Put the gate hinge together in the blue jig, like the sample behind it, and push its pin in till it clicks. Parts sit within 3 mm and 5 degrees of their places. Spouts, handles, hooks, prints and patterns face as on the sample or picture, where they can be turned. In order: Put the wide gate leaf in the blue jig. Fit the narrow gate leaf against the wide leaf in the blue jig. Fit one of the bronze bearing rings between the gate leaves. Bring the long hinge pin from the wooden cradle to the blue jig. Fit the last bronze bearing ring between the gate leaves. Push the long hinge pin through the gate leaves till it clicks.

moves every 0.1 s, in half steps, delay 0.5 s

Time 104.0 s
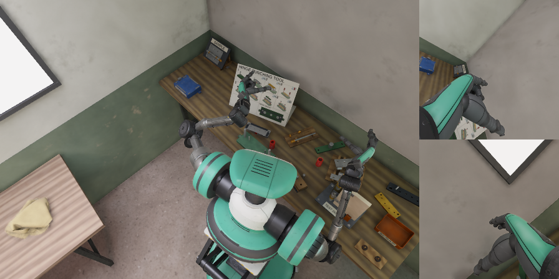C557 R618763413487504599599493513096t515488623i521606624m504606625r487607622l472604602e582834314 L523733470583508555555501417072t515512623i516395624m506457578r490460568l478461562e438786446

R509504445 L537516539502506504500t500487500i500513500
R506502458 L527514531500504504500t500487500i500512500
R502500476 L515506517500502502500t500486500i500513500
R501500490 Lt500488500i500512500
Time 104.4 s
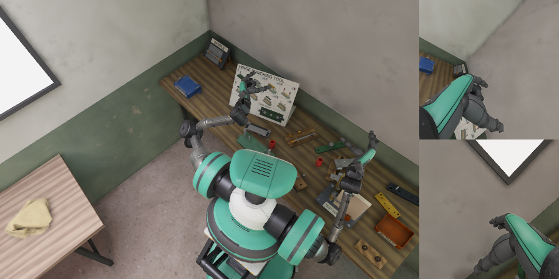C557 R618763409487504599599493513096t515488623i521606624m504606625r487607622l472604602e582834311 L525735473584509554554502416056t515502624i515406625m506456574r490460566l479461560e438787446

R500500498 Lt500490500i500505500
Lt500497500i500504500
Lt501495499i501509499m500500499r500500499l500500499
Lt499500500i500502500m501500500r500500501l501500500
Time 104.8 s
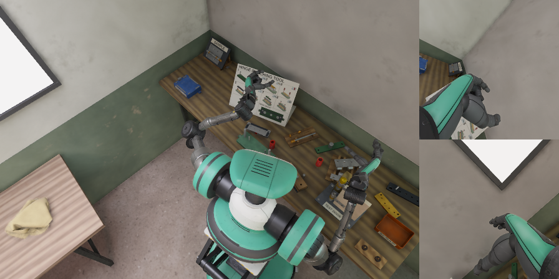C557 R620764400487504599599493513096t515488623i521606624m504606625r487607622l472604602e580835303 L531738479585511551551504414033t515487624i515422625m506456574r490460566l479461560e441789446

Lt500495499i500505499m501500500r500500501 B500500499
Lt501484496i502514496m500500498r500500498l500499498 B498502494
Lt500499500i499498500m499500500r501500500l500499500 B496506485
Lr500500501l500500501 B494511474
